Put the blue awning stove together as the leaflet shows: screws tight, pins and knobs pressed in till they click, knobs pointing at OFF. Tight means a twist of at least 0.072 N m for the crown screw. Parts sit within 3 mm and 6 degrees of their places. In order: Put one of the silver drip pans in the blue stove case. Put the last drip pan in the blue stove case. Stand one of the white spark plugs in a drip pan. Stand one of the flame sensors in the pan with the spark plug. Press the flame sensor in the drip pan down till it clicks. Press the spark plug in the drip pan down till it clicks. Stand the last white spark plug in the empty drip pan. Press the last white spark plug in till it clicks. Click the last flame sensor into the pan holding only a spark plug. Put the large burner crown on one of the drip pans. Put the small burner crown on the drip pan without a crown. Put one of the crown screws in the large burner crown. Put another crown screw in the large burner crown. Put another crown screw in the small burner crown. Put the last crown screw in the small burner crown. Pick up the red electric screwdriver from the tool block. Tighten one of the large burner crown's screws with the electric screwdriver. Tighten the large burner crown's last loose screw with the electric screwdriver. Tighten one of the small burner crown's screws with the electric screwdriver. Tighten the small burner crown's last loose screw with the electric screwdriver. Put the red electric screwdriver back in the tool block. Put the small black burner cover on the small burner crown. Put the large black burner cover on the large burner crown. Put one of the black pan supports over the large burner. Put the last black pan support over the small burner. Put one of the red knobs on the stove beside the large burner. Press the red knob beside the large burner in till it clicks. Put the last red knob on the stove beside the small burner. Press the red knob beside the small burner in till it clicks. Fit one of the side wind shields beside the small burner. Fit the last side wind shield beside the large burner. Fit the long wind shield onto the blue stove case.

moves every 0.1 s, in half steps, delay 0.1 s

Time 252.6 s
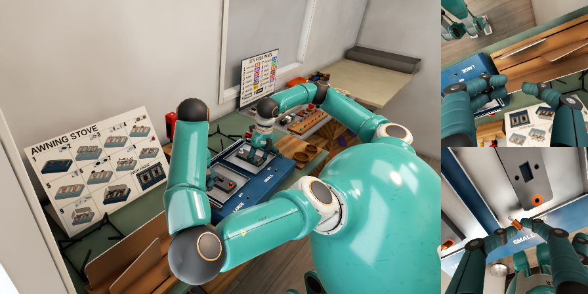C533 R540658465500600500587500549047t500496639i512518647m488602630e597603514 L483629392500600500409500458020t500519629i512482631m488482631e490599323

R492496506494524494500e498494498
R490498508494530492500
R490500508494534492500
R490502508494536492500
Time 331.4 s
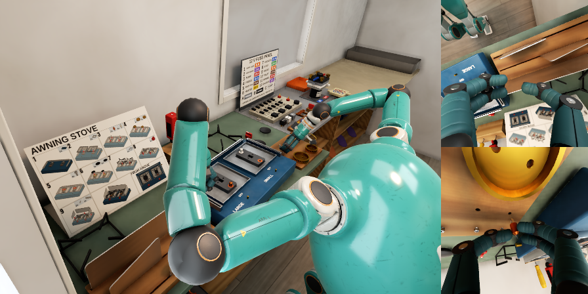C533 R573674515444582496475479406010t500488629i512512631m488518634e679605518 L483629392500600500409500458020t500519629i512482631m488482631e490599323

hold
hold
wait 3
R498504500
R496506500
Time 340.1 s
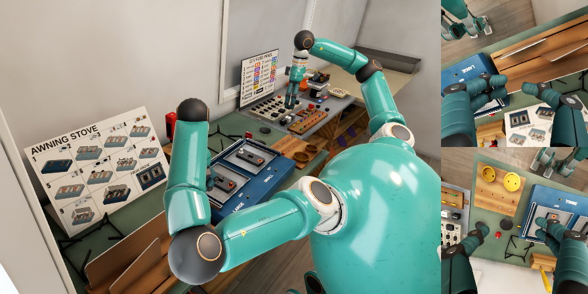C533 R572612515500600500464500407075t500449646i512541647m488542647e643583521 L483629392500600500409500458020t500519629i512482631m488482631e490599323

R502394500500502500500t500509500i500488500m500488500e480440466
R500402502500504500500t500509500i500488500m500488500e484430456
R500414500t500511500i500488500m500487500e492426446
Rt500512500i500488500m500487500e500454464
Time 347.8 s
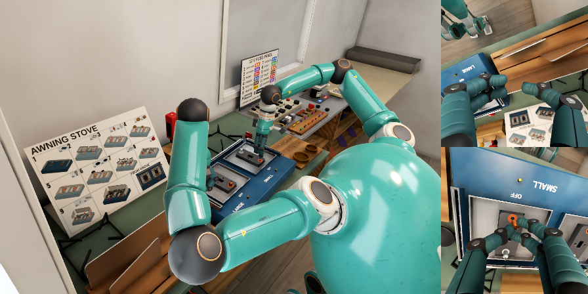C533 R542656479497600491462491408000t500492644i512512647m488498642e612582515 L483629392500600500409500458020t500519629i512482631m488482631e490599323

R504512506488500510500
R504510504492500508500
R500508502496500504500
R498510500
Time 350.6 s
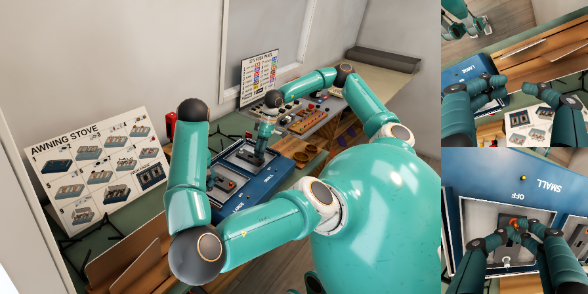C533 R543661480489598481464479409000t500492644i512512647m488498642e618587519 L483629392500600500409500458020t500519629i512482631m488482631e490599323

R502510502
R502504500
R502500500
R500496500
hold
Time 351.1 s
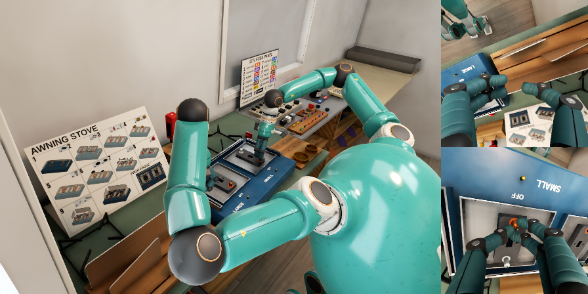C533 R543661480490598481464479409000t500492644i512511647m488498642e618587519 L483629392500600500409500458020t500519629i512482631m488482631e490599323

hold
Ri500475486
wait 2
Rt500508496i500487494m500497498
Rt500501500i500500501m500500501
Rt500499500i500501500m500502500
Rt500497500i500502500m500503500
Rt500496500i500503499m500504500
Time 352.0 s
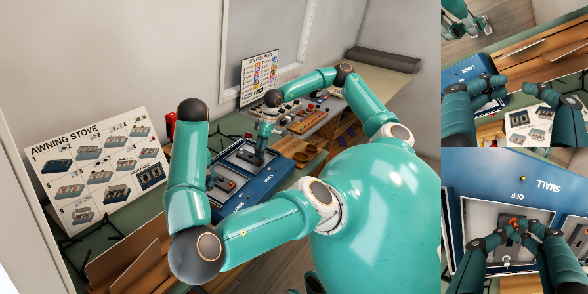C533 R543660480490598482464479409000t500490645i512513648m488499643e618587519 L483629392500600500409500458020t500519629i512482631m488482631e490599323

Rt500493500i500506499m500511501
Rm500513503
Ri500502500m500512503
Rm500508503
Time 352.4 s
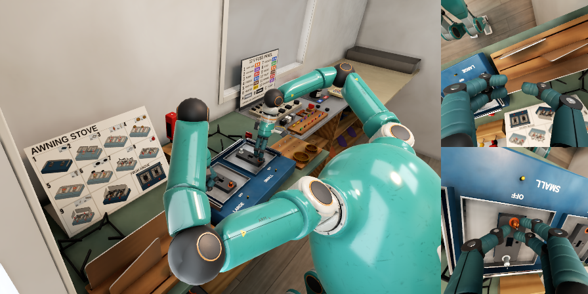C533 R543660480490598482464479409012t500484645i512518647m488508644e618587519 L483629392500600500409500458020t500519629i512482631m488482631e490599323

Rt500499501m500505502
Ri500499500m500503501
hold
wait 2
R500498500
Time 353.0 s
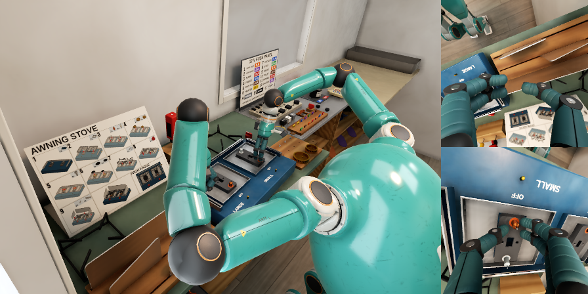C533 R543660480490598482464479409018t500482646i512517647m488516647e618587519 L483629392500600500409500458020t500519629i512482631m488482631e490599323

R500492500
R500488500
hold
hold
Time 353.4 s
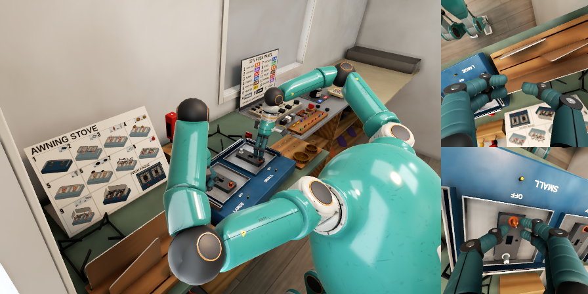C533 R543659480490598482464479409018t500482646i512517647m488517647e618586518 L483629392500600500409500458020t500519629i512482631m488482631e490599323

hold
R504476500t500492500i500507500m500508500
R508452504t500484500i500516500m500517500
R524456512502498500500t500477500i500523500m500524500
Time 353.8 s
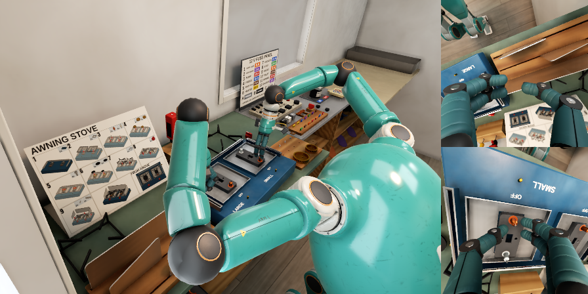C533 R543655480490598482464479409025t500478646i512520647m488520647e618585518 L483629392500600500409500458020t500519629i512482631m488482631e490599323

R546474522504494498500t500474500i500527500m500527500
R572488534508492496500t500480499i500521499m500521499
R590496544510490494500i500513499e584492510
R596502546508490494500e588496506
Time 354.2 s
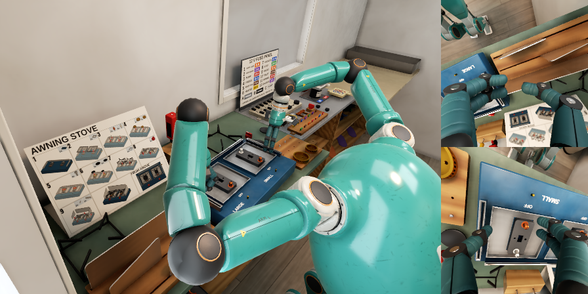C533 R555650487492599486467484407079t500451646i512548647m488548647e629583520 L483629392500600500409500458020t500519629i512482631m488482631e490599323

R598506546508490494500t500498500i500502500m500502500
R598516548510490494500
R594528546510490494500
R588542544510490494500
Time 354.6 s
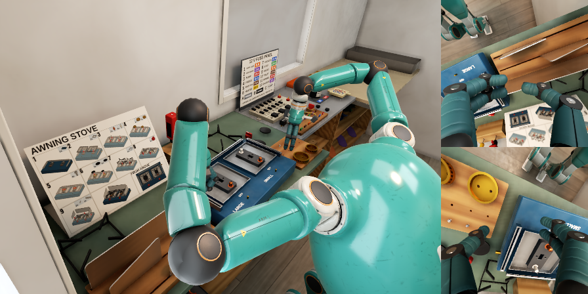C533 R577652498496600493474492404086t500448645i512551647m488551646e649584521 L483629392500600500409500458020t500519629i512482631m488482631e490599323

R582552540510490494500
R564548530508492496500
R544536520506494496500
R522520510
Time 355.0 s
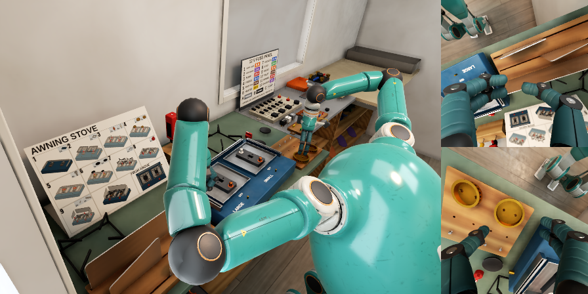C533 R592662506499600499481499402086t500448645i512551647m488551646e665590519 L483629392500600500409500458020t500519629i512482631m488482631e490599323

hold
hold
hold
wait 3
R500520502
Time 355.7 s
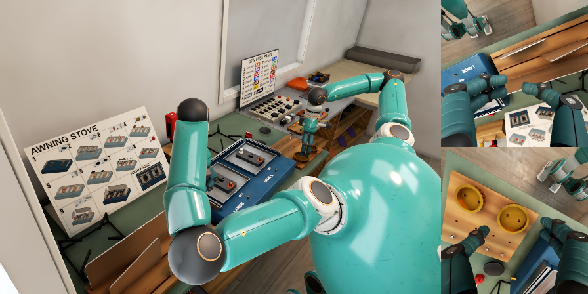C533 R594664507500600500481500402086t500448645i512551647m488551646e667591519 L483629392500600500409500458020t500519629i512482631m488482631e490599323

R502540504502502500500
R502544504e490504504
R500538502
R498532502
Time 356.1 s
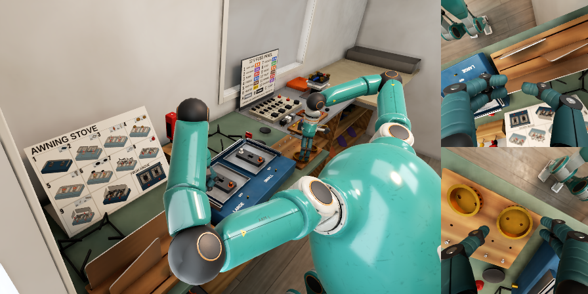C533 R594671507501600500480500402086t500448645i512551647m488551646e666593520 L483629392500600500409500458020t500519629i512482631m488482631e490599323

R500530502
R500518502
hold
hold
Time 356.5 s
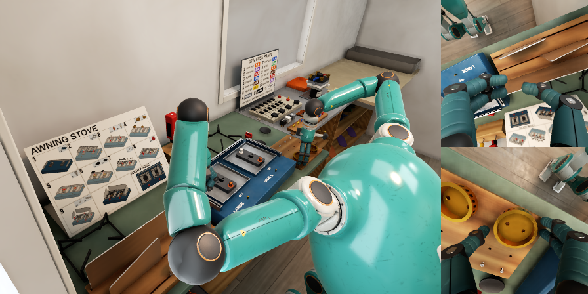C533 R594676508500600500480500402086t500448645i512551647m488551646e664594521 L483629392500600500409500458020t500519629i512482631m488482631e490599323

Rt500506500i500496500m500495500
Rt500507500i500495500
Rt500505500i500495500m500495500
Ri500495500m500495500
Ri500495500m500495500
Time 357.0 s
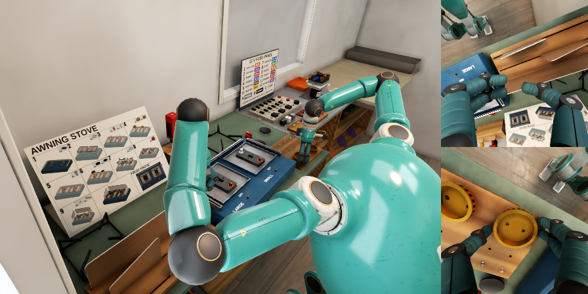C533 R594676508500600500480500402076t500454645i512547647m488547646e664594521 L483629392500600500409500458020t500519629i512482631m488482631e490599323

Rt500501500i500495500m500495500
Rt500502500i500495500m500495500
Rt500503500i500495500m500495500
Rt500505500i500495500m500500501
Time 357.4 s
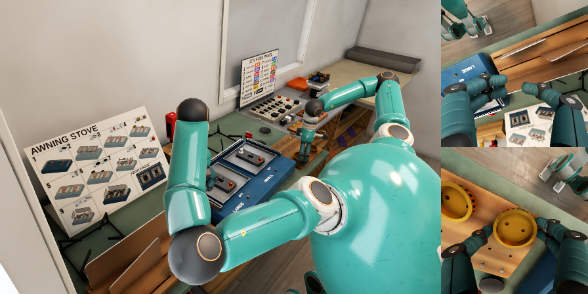C533 R594676507500600500480500402071t500454645i512542647m488542646e664594521 L483629392500600500409500458020t500519629i512482631m488482631e490599323

Rt500505500i500501500m500501500
Rt500501500i500499500m500499500
Rt500506499i500494499m500493499
Rt500512499i500487499m500488499
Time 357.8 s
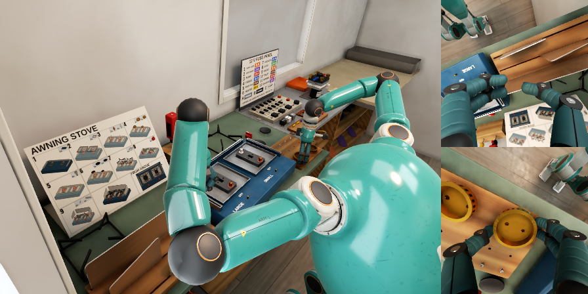C533 R594676508500600500480500402068t500457646i512542647m488542647e664594521 L483629392500600500409500458020t500519629i512482631m488482631e490599323

Rt500517497i500484498m500485498
Rt500516498
Rt500518497i500485498m500485498
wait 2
R500480500
R500456500
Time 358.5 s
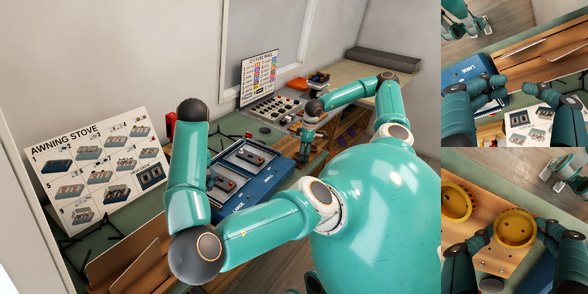C533 R594676507500600500481500402064t500459645i512540646m488540646e664594521 L483629392500600500409500458020t500519629i512482631m488482631e490599323

R500434498
R498416496498498500500
R488406492
R476408484500498500500e482468494
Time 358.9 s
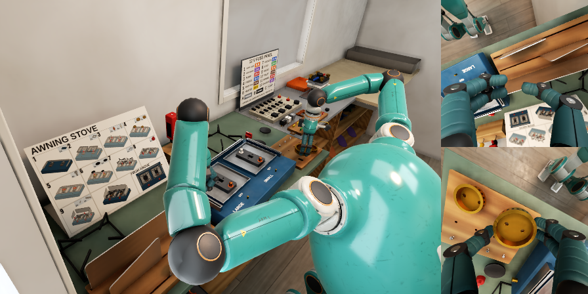C533 R594660507500600500481500402064t500459645i512540646m488540646e667590519 L483629392500600500409500458020t500519629i512482631m488482631e490599323

R450434466500498500500e450462502
R426462452500498500500e418462508
R416484444500498500500e402470508
R412494442500498500500e394474502
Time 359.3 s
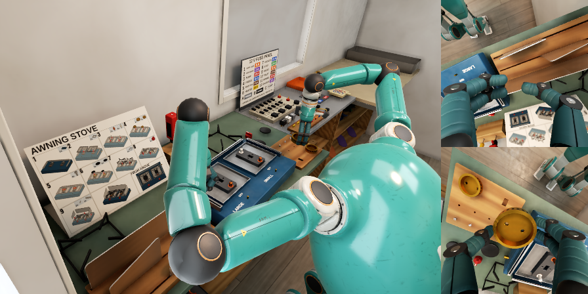C533 R584649501500600500483500402064t500459645i512540646m488540646e657583519 L483629392500600500409500458020t500519629i512482631m488482631e490599323

R412500442e392476493
R412500442500498502500
R412498442
R414498442500498500500
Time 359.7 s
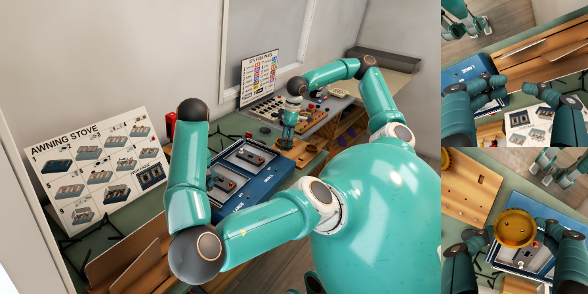C533 R565648487500600500484500401064t500459645i512540646m488540646e633578518 L483629392500600500409500458020t500519629i512482631m488482631e490599323

R414498442
R414498442500498502500e410492462
R414498442e410494454
R414498442500498502500
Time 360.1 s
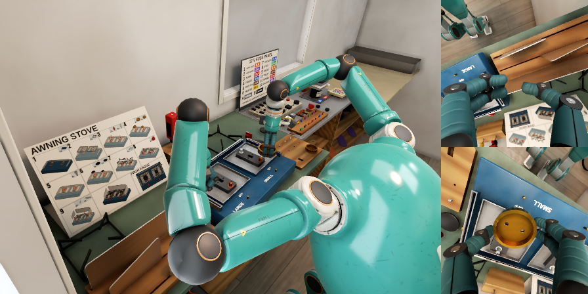C533 R546648474501600500485500401064t500459645i512540646m488540646e611577511 L483629392500600500409500458020t500519629i512482631m488482631e490599323

R414498444
R414498444502496502500
R414498442
R416498442
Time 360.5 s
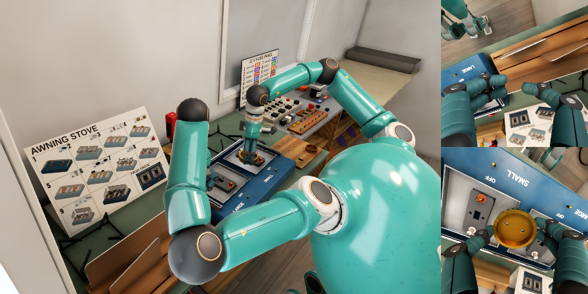C533 R527648461501600500487500401064t500459645i512540646m488540646e592578499 L483629392500600499409500458020t500519629i512482631m488482631e490599323

R422502448500498502500
R432506454
R446512466
R462516476
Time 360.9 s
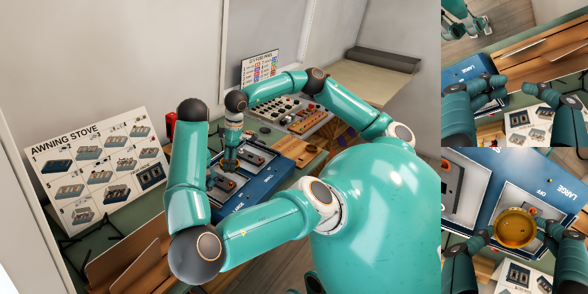C533 R511649449501600500488500401064t500459645i512540646m488540646e577583484 L483629392500600500409500458020t500519629i512482631m488482631e490599323

R480512488
hold
hold
hold
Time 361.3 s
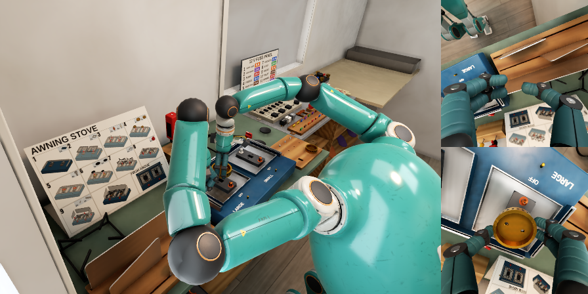C533 R505652445500600500488500401064t500459645i512540646m488540646e573586479 L483629392500600500409500458020t500519629i512482631m488482631e490599323

R500500500500498500500
hold
hold
hold
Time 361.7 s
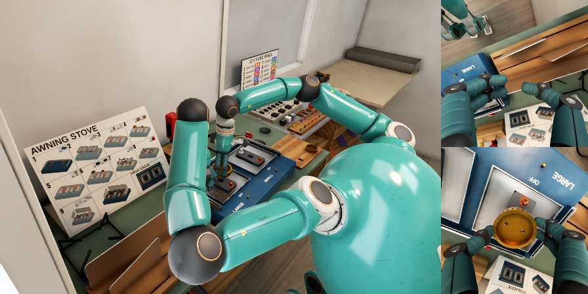C533 R505652445500600500489500401064t500459645i512540646m488540646e573586479 L483629392500600500409500458020t500519629i512482631m488482631e490599323

R500518502500496500500
R500536502500492500500
R500538502502492498500
R500528502
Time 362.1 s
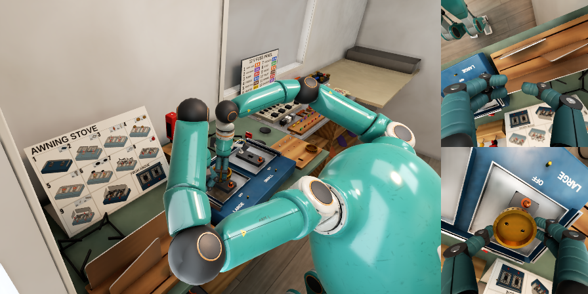C533 R505657446500600500493500400064t500459645i512540646m488540646e572588480 L483629392500600500409500458020t500519629i512482631m488482631e490599323

R500524500500498500500
R500522500
R502516500
hold
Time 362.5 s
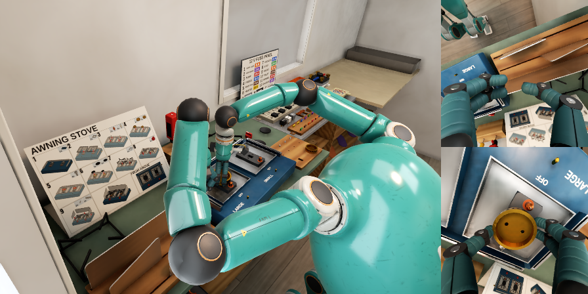C533 R505661446500600500494500400064t500459645i512539646m488540646e571591480 L483629392500600500409500458020t500519629i512482631m488482631e490599323

hold
hold
R502506500t500513498i500489499m500489499
Rt500504500i500496500m500496500
Rt500499500i500501500m500501500
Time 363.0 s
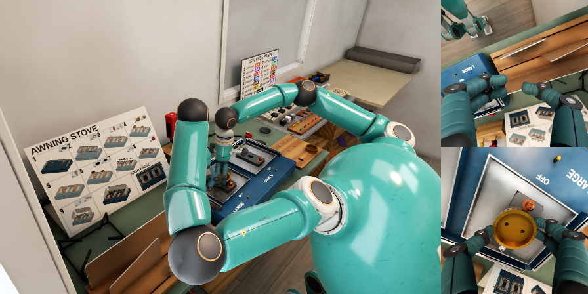C533 R505661446500600500494501400064t500458645i512540646m488540646e571591480 L483629392500600500409500458020t500519629i512482631m488482631e490599323

Rt500498500i500502500m500502500
Rt500497500i500503500m500503500
Rt500496500i500504500m500504500
Rt500493500i500507500m500508500
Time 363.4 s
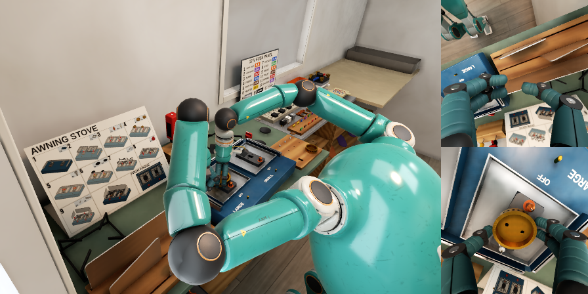C533 R505662446501600501494501400070t500455645i512542646m488543646e571591480 L483629392500600500409500458020t500519629i512482631m488482631e490599323

Rt500495500m500506500
hold
Ri500502500
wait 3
R500486500
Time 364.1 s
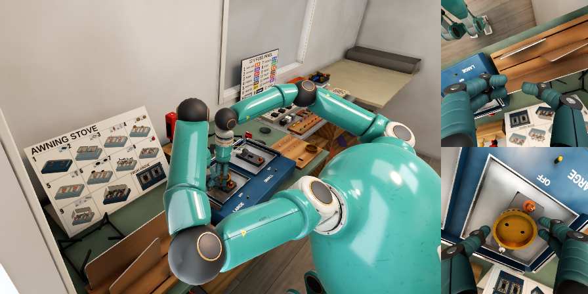C533 R505662446501600501494501400081t500450645i512548647m488549646e571591480 L483629392500600500409500458020t500519629i512482631m488482631e490599323

R500474500
R500472500
R500476500
R500484500
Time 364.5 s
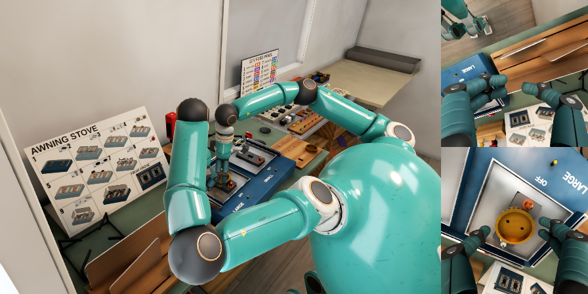C533 R505658446501600501494501400081t500450645i512548647m488549646e572590480 L483629392500600500409500458020t500519629i512482631m488482631e490599323

hold
hold
hold
R510480506500502500500t500506500i500495500m500495500
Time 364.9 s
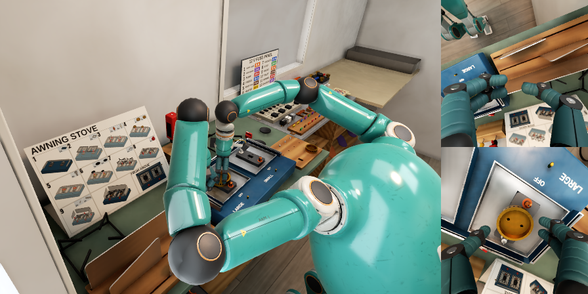C533 R505656446501600501494501400081t500450645i512548647m488549646e572589480 L483629392500600500409500458020t500519629i512482631m488482631e490599323

R522462516
R548468536500502500500m500495500
R572490552t500508500i500494500m500493500
R584500562498504500500t500499500i500499500m500498500e572470576
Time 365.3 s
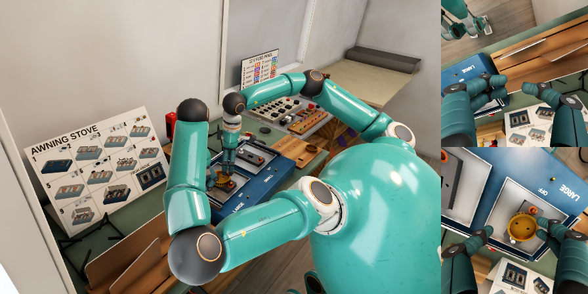C533 R515650453500600501493501400070t500457645i512543647m488543646e581583490 L483629392500600500409500458020t500519629i512482631m488482631e490599323

R586502564t500499500e578474572
R586500562e578484566
R584502562500502498500
R584502562500504498500
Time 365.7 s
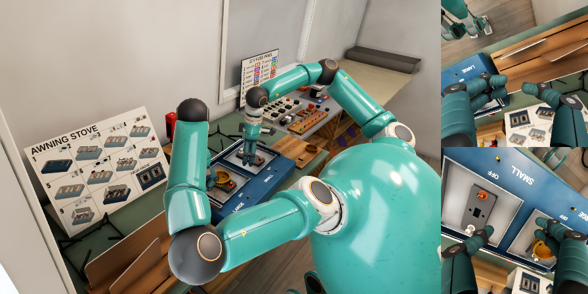C533 R531650466500600501491501400069t500456645i512543647m488542646e594579501 L483629392500600500409500458020t500519629i512482631m488482631e490599323

R586500562500504498500
R586500562
R586502564498502498500
R584502562498504498500
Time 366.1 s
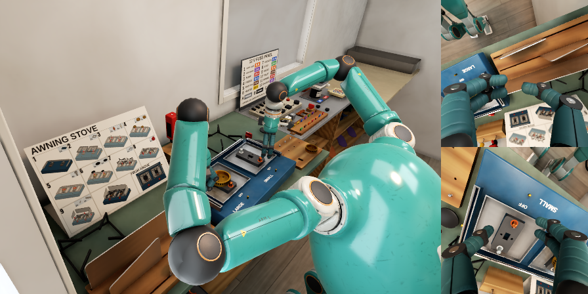C533 R550650480500600501489501401070t500456645i512543646m488542646e614578513 L483629392500600500409500458020t500519629i512482631m488482631e490599323

R584500562
R584500562500502498500e600508518
R586502564500502498500e600510510
R584500562500502500500
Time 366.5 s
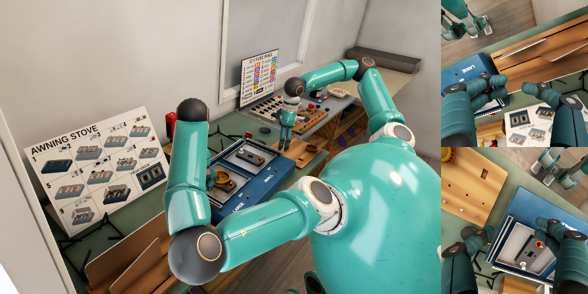C533 R568650494500600500487500401070t500456645i512543646m488542646e636581519 L483629392500600500409500458020t500519629i512482631m488482631e490599323

R584500562500504500500
R586504562
R586508562500502498500
R582518562500502498500
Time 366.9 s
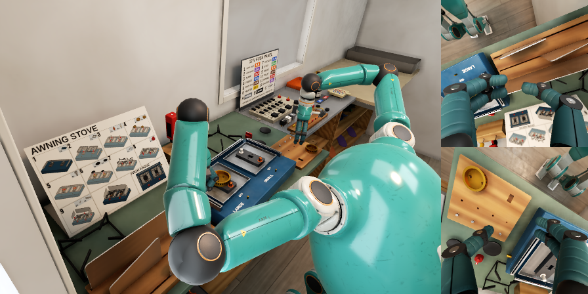C533 R587651508500600500485500401070t500456645i512543646m488542646e659586519 L483629392500600500409500458020t500519629i512482631m488482631e490599323

R580530560502504500500
R576542556
R570550550500502498500
R554546540500502498500
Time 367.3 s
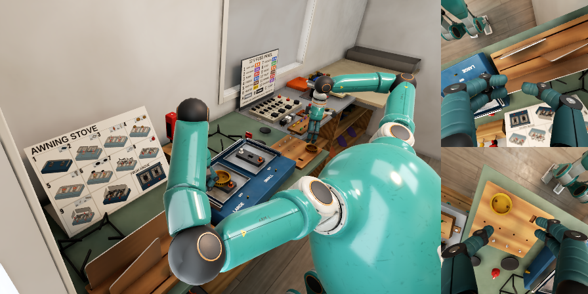C533 R604658521500600500483500402070t500456645i512543646m488542646e677593515 L483629392500600500409500458020t500519629i512482631m488482631e490599323

R536534528
R520518514
hold
hold
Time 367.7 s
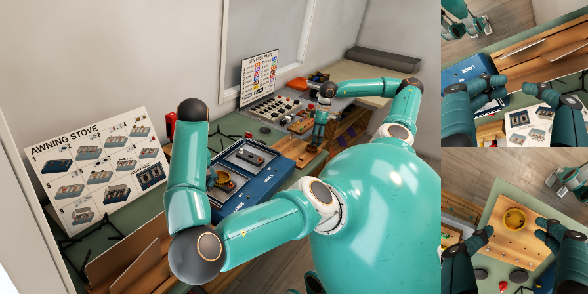C533 R611664526500600500482500402070t500456645i512543646m488542646e684596512 L483629392500600500409500458020t500519629i512482631m488482631e490599323

hold
hold
R498522500
R498542500500502500500
R498544500
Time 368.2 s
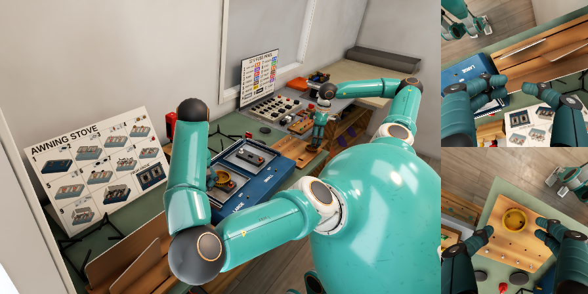C533 R610667526500600500482500402070t500456645i512543646m488542646e684596512 L483629392500600500409500458020t500519629i512482631m488482631e490599323

R498538500
R498534500
R500528500e490496504
R500516500e494496502
